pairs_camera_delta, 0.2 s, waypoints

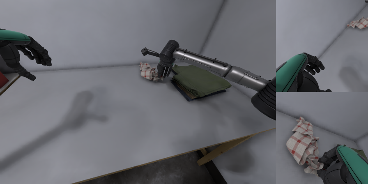R 129 -94 612, -4 71 71, 29 -67 69, 0, tips 17 45 121, 24 59 126, 4 60 126, -13 52 121, -28 54 109. L -307 -72 319, -3 61 79, -11 78 -61, 52, tips 15 -13 125, 21 -80 126, 4 -80 126, -12 -81 122, -28 -83 109. Base. Head -10 24. Camera 384, 5 -74 -67

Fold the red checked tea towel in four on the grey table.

R: position x=-2 y=-25 z=-20 rotation rx=+0.8 ry=-0.4 rz=-0.7 thumb thumb_x=+4 thumb_y=+32 thumb_z=-20 index index_x=-5 index_y=-26 index_z=-12 middle middle_x=+1 middle_y=-14 middle_z=-7 ring ring_x=+0 ring_y=-2 ring_z=+0 little little_x=+0 little_y=+0 little_z=+0 | L: position x=+0 y=+0 z=+1 grip=-1 thumb thumb_x=+0 thumb_y=+0 thumb_z=+0 index index_x=+0 index_y=+0 index_z=+0 ring ring_x=+0 ring_y=+0 ring_z=+0 little little_x=+0 little_y=+0 little_z=+0 | base forward=+0 left=+0 turn_left=+0.0
